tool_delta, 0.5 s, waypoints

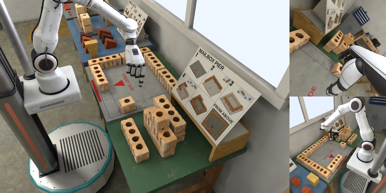R -64 789 1045, -16 99 -6, 40 1 -92, 88, tips 22 -8 176, 21 140 178, 9 62 105, -14 57 94, -30 55 85. Base. Camera 961, -1 67 74, 100 1 0

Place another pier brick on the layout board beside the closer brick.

R557690465499492499500t500500500i500500500m500500500r500500500l500500500 B500500500
